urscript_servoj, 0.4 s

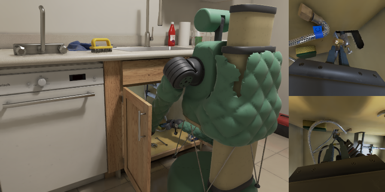R joints -7 5 -10 101 -3 -25 -10, 723 -169 93, 92 12 -38, -24 93 -27, 20. L joints 33 0 -36 55 50 -39 -76, 925 -139 57, 46 -63 -63, 87 19 45, 13. Torso joints 283. Base. Camera -733 950 906, 82 -51 -28, -53 -85 1
servoj([-0.1273, 0.0897, -0.1713, 1.7702, -0.0483, -0.4435, -0.1762]) # right
rq_move(209) # right
servoj([0.5806, -0.0009, -0.6305, 0.9578, 0.8746, -0.6769, -1.3346]) # left
rq_move(226) # left
set_torso([0.283])
set_base([0.000, 0.000, 0.0000])

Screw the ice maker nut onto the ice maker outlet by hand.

servoj([-0.1275, 0.0907, -0.1717, 1.7711, -0.0472, -0.4439, -0.1761]) # right
servoj([0.8283, -0.0786, -0.7027, 0.5729, 1.1227, -1.0951, -1.6640]) # left
rq_move(238) # left
set_base([0.000, 0.000, -0.0008])
